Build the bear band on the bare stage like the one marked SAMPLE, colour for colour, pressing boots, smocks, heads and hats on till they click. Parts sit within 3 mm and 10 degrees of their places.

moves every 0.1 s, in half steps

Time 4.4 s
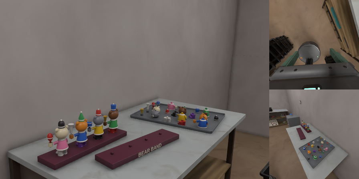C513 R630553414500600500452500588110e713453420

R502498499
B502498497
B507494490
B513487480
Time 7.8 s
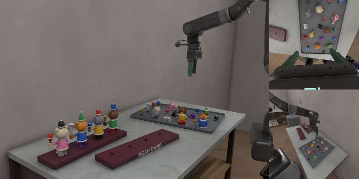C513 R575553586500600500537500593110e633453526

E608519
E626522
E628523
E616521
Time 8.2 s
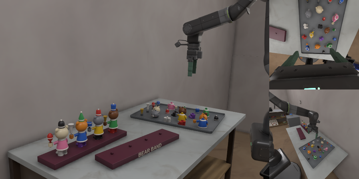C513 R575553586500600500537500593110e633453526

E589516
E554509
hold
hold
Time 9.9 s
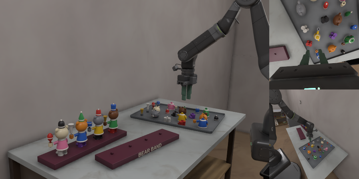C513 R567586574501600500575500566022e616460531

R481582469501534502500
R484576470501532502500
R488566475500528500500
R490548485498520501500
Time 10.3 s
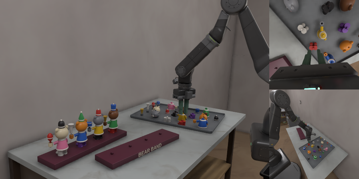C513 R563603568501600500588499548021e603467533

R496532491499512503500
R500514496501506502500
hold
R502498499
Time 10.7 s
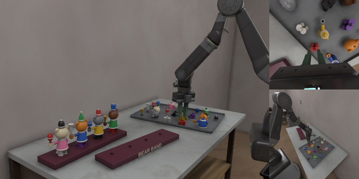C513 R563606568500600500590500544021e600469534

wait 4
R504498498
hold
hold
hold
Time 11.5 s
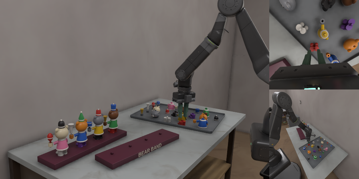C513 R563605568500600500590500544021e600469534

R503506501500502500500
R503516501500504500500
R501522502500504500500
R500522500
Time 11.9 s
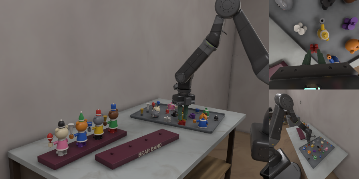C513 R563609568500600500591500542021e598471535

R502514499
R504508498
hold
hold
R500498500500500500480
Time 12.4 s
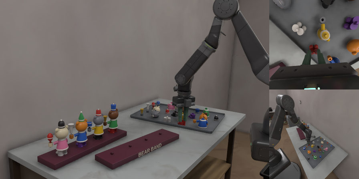C513 R563611568500600500591500542021e596472536

hold
hold
hold
hold
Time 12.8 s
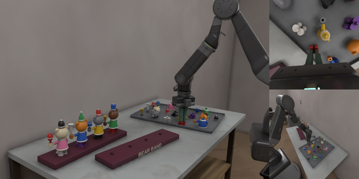C513 R563611568500600500591500542007e596472536

hold
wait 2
R500478496500488500500
R495456489500472500500
R476444469500452500500
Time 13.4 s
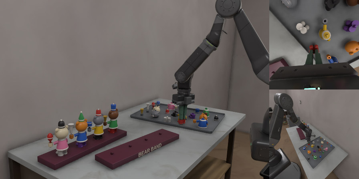C513 R562606567500600500586500551007e599469534

R456446446500432500500
R441460428500422500500
R436476422500422500500
R435488420500422500500
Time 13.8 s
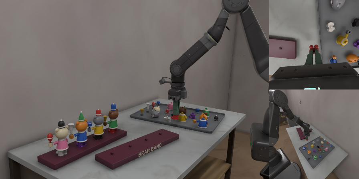C513 R550598553500600501545499589007e600467524

R434496418498422501500
R434500418498422501500
R434500418498422501500
R434500418498422501500
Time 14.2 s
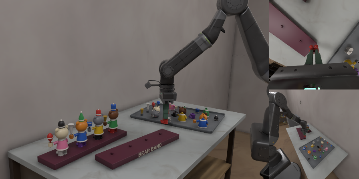C513 R535597535501600500486500599007e594470514

R435500420501422502500
R435500420501420502500
R435500420498420501500
R435502420498422501500
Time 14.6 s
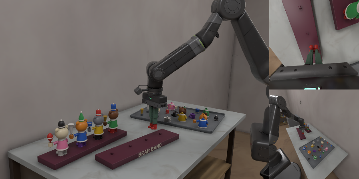C513 R520598517500600500432500573007e587476505

R435500420500422500500
R434500418500422500500
R434500418498422501500
R435500420498422501500
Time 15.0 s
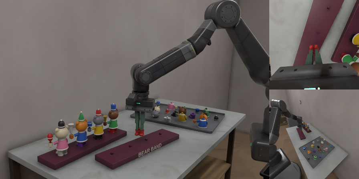C513 R505598498501600500402500521007e579484495

R434500423498420501500
R434500423499420503500
R436500422499422503500
R441504424500428500500
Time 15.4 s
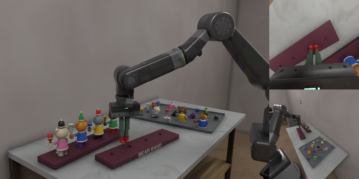C513 R490599480500600500408500461007e571496486

R447510435500434500500
R463514456498450501500
R483516477498468501500
R496510491
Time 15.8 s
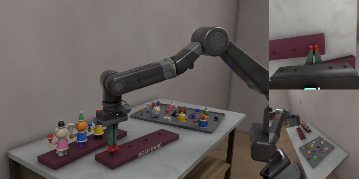C513 R481602470501600500430500429007e566507480

R501502497501496502500
hold
hold
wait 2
R502496504
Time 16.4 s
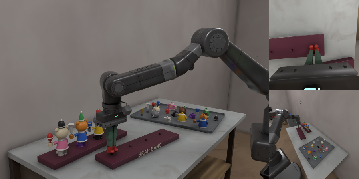C513 R481603469500600501431500428007e566508480

hold
hold
R503498501
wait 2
R504502503
R506506504
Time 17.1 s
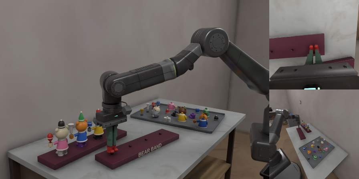C513 R481603470500600501431500428007e566508480

R506510504
R503510501
R503510501
R503508501
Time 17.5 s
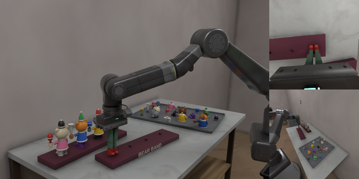C513 R481606470500600501431500428007e565508480

hold
hold
R503506501
R503512501
R503518501
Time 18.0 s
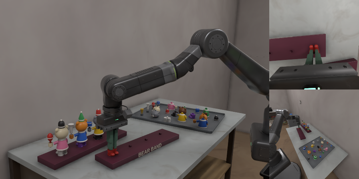C513 R481606470500600500431500428007e565509480

R503520501
R503522501499500498500
hold
hold
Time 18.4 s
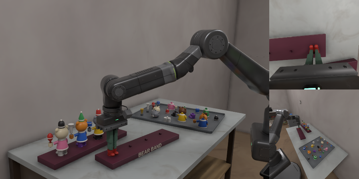C513 R481606470500600500431500428007e565509480

R503510501
R503498501
R503496501
R503494501
hold
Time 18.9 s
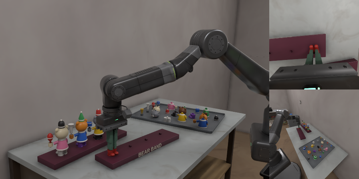C513 R481606470500600500431500428007e565509480

hold
R503494501500500500513
hold
hold
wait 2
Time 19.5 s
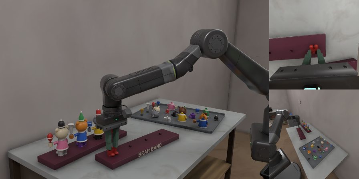C513 R481605470500600500431500428020e565509480

hold
hold
R503498501
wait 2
R504478503500502500500
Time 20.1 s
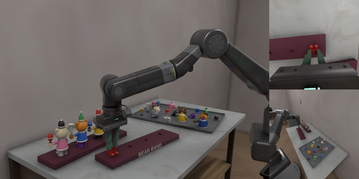C513 R481605470500600500431501428020e565509480

R507458510500504500500
R522450536499510503500
R537456564498518501500
R548470581500522500500
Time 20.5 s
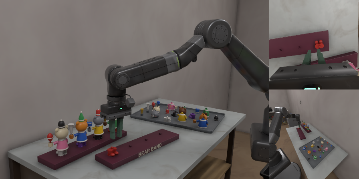C513 R485596478500600500425500433020e570499485

R550488587500522500500
R553498588500524500500
R554502589502526499500
R554502589502526499500
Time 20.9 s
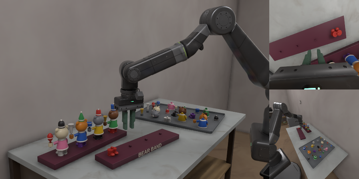C513 R497595497500600500414500448020e576488495

R551502589500526500500
R551502589500526500500
R554504589500528500500
R554504589500528500500
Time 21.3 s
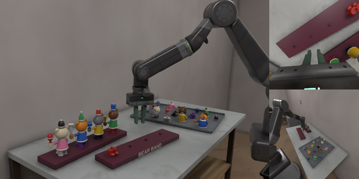C513 R508597517500600500405500467020e581481505

R551502589502528499500
R551502589502528499500
R554502589500530500500
R554504589500530500500
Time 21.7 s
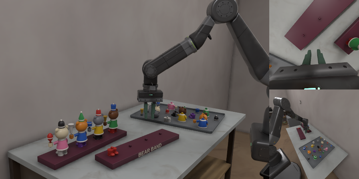C513 R519597537500600500401500489020e585477515

R551504589500528500500
R551502589500528500500
R553502588502530499500
R553504588502528499500
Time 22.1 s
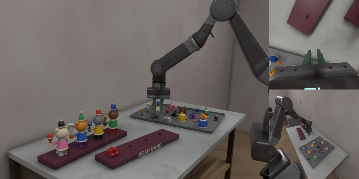C513 R531598556500600500401500512020e589475526

R551504589500528500500
R551502589500528500500
R550502587502526499500
R552504586502526499500
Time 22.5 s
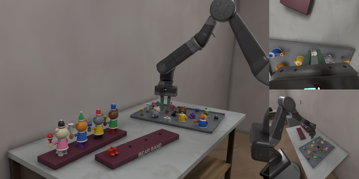C513 R542599576500600500405500533020e593474537

R553504588500524500500
R551502589500524500500
R550504587502522499500
R549508579502520499500
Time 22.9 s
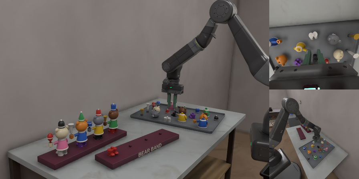C513 R553601596500600500413500550020e597476548

R542512569500516500500
R529516546500512500500
R517518525502508499500
R507510510
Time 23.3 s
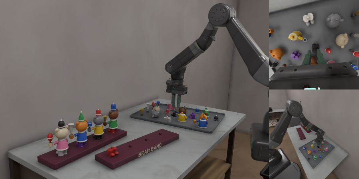C513 R560604607500600500419500558020e599479556

hold
R501498497
hold
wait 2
R500498496
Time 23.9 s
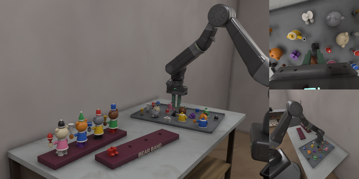C513 R560605608500600500419500558020e599479556

R499498494
hold
hold
hold
R500508500500498500500
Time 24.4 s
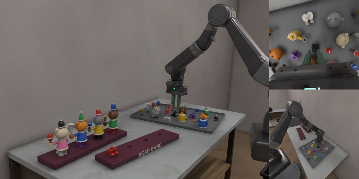C513 R560605607500600500419500558020e599479556

R501518502500496500500
R500524500
R502522499
R501516497
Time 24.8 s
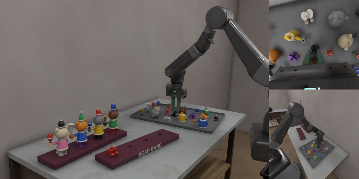C513 R560610608500600500418500557020e596482558

R501508497
R501504497
R502500499
hold
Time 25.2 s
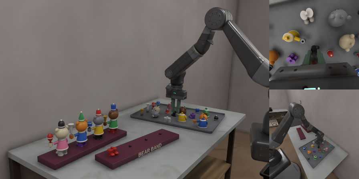C513 R560611608500600500418500557020e596483558

R502498499500500500480
hold
hold
hold
hold
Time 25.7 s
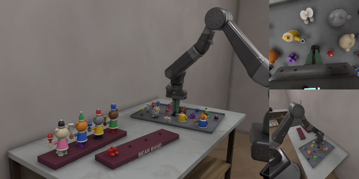C513 R560611608500600500418500557007e596483558

hold
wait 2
R500478496500506500500
R497458488500516500500
R483444464500532500500
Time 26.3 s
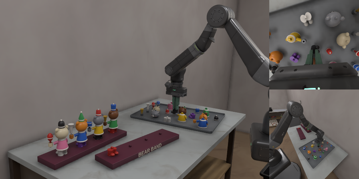C513 R559605606500600500423500564007e597480556

R471444439500548500500
R462458421500558500500
R456474412500562500500
R454488409500566500500
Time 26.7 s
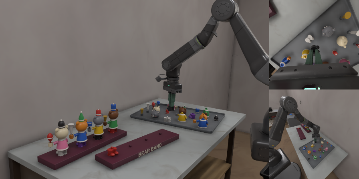C513 R550597588500600500459500591007e598474544

R453496407498568501500
R454498409498570501500
R454498409500574500500
R456500408500576500500
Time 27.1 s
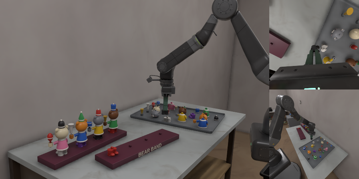C513 R539597568501600500513500599007e594473533

R456502408500578500500
R454500409499578503500
R454500409499578503500
R454500409498580501500
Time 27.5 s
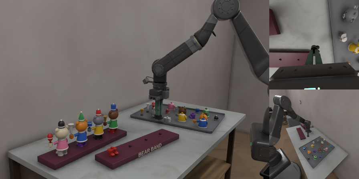C513 R529598547500600500566500575007e590474522

R454500409500580500500
R454500409500578500500
R454500409498578501500
R455502411498576501500
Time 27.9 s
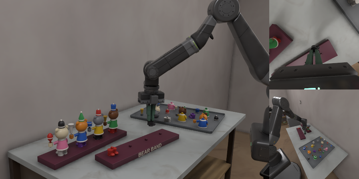C513 R518598527501600500597499524007e585477511

R455500411500574500500
R456500408500572500500
R456500408499570503500
R455500411499566503500
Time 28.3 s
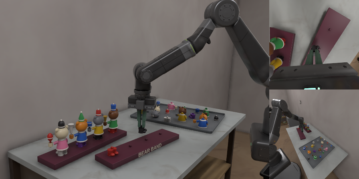C513 R507598506500600500596500470007e581482501

R456500412500562500500
R458504418500556500500
R463508427499548503500
R477514451498534501500
